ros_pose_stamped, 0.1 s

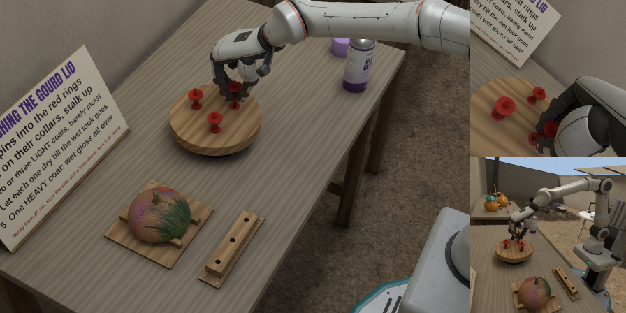R 711 -64 919, 2 -7 -100, 100 0 2, 3, tips 21 50 176, 34 76 178, 8 73 176, -14 61 80, -31 59 72. Base. Camera 167 902 1920, 33 -58 -74, -87 -49 0
pose: {position: {x: 0.7112, y: -0.0639, z: 0.9186}, orientation: {x: 0.706, y: 0.707, z: -0.015, w: 0.033}}
gripper: {position: 0.0034}
thumb: {thumb_x: 0.0205, thumb_y: 0.0501, thumb_z: 0.1762}
index: {index_x: 0.0337, index_y: 0.0762, index_z: 0.1783}
middle: {middle_x: 0.0081, middle_y: 0.0733, middle_z: 0.1758}
ring: {ring_x: -0.0141, ring_y: 0.0612, ring_z: 0.0797}
little: {little_x: -0.0312, little_y: 0.0593, little_z: 0.0722}
base: {forward: 0.0000, left: 0.0000, turn_left: 0.000}

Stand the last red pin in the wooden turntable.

pose: {position: {x: 0.7119, y: -0.0650, z: 0.9129}, orientation: {x: 0.706, y: 0.707, z: -0.015, w: 0.033}}
gripper: {position: 0.0000}
thumb: {thumb_x: 0.0234, thumb_y: 0.0608, thumb_z: 0.1732}
index: {index_x: 0.0314, index_y: 0.0668, index_z: 0.1750}
middle: {middle_x: 0.0080, middle_y: 0.0726, middle_z: 0.1751}
ring: {ring_x: -0.0143, ring_y: 0.0615, ring_z: 0.0795}
little: {little_x: -0.0307, little_y: 0.0593, little_z: 0.0722}
base: {forward: 0.0001, left: 0.0000, turn_left: 0.000}
